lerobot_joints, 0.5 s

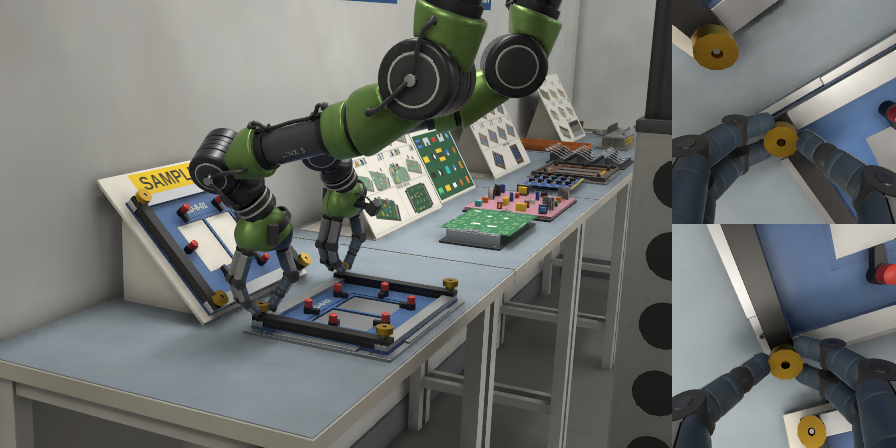R joints -23 12 61 -31 -97 -51, 462 -119 40, 1 1 -100, 23 97 1, 16, tips 0 -17 145, 12 16 147, -12 15 146. L joints -1 10 63 31 -97 51, 462 158 39, 1 0 -100, -60 -80 -1, 15, tips 0 16 144, 12 -16 146, -12 -15 146. Torso joints 825. Base. Camera -227 1308 468, 43 -88 -22, -89 -45 3
{"right_j1.pos": -23.1, "right_j2.pos": 11.7, "right_j3.pos": 61.0, "right_j4.pos": -31.4, "right_j5.pos": -97.2, "right_j6.pos": -50.5, "right_grip.pos": 13, "right_thumb_x.pos": 0.0, "right_thumb_y.pos": -17.5, "right_thumb_z.pos": 145.0, "right_index_x.pos": 11.5, "right_index_y.pos": 16.1, "right_index_z.pos": 146.6, "right_middle_x.pos": -11.5, "right_middle_y.pos": 14.6, "right_middle_z.pos": 146.0, "left_j1.pos": -0.9, "left_j2.pos": 10.1, "left_j3.pos": 63.2, "left_j4.pos": 31.5, "left_j5.pos": -97.4, "left_j6.pos": 50.8, "left_grip.pos": 12, "left_thumb_x.pos": 0.0, "left_thumb_y.pos": 16.4, "left_thumb_z.pos": 144.4, "left_index_x.pos": 11.5, "left_index_y.pos": -15.8, "left_index_z.pos": 145.7, "left_middle_x.pos": -11.5, "left_middle_y.pos": -15.1, "left_middle_z.pos": 146.3, "t1.pos": 825.4, "forward.pos": 0.0, "left.pos": 0.0, "turn_left.pos": 0.0}

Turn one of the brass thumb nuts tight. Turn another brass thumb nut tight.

{"right_j1.pos": -12.7, "right_j2.pos": 18.2, "right_j3.pos": 52.0, "right_j4.pos": 8.9, "right_j5.pos": -109.0, "right_j6.pos": 13.3, "right_grip.pos": 1, "right_thumb_x.pos": 0.0, "right_thumb_y.pos": -3.0, "right_thumb_z.pos": 139.2, "right_index_x.pos": 11.5, "right_index_y.pos": 5.0, "right_index_z.pos": 142.5, "right_middle_x.pos": -11.5, "right_middle_y.pos": 5.0, "right_middle_z.pos": 142.3, "left_j1.pos": -11.4, "left_j2.pos": 16.6, "left_j3.pos": 54.2, "left_j4.pos": -8.6, "left_j5.pos": -109.7, "left_j6.pos": -13.1, "left_grip.pos": 0, "left_thumb_x.pos": 0.0, "left_thumb_y.pos": 2.2, "left_thumb_z.pos": 138.3, "left_index_x.pos": 11.5, "left_index_y.pos": -7.5, "left_index_z.pos": 142.8, "left_middle_x.pos": -11.5, "left_middle_y.pos": -5.2, "left_middle_z.pos": 142.3, "t1.pos": 825.3, "forward.pos": 0.1, "left.pos": 0.2, "turn_left.pos": 0.0}
